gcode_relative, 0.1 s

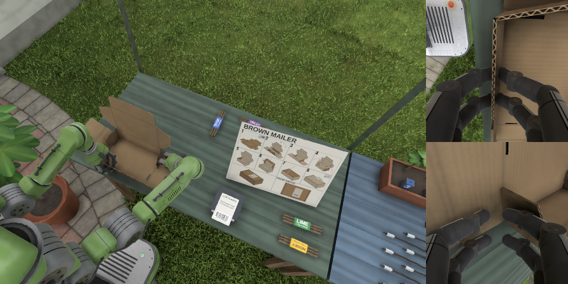R 548 -166 35, 17 64 -75, 1 76 65, 13, tips 18 -15 146, 18 14 147, -18 14 146, -18 -15 146. L 415 47 56, 2 -18 -98, 100 0 2, 0, tips 19 6 145, 18 -6 146, -18 -8 143, -18 4 145. Base. Camera 201 -523 1079, 45 17 -88, 42 -91 3

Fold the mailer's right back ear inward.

T1 G91 G1 X-5.1 Y11.0 Z0.5 A-3.5 B1.5 C1.1 S13.3
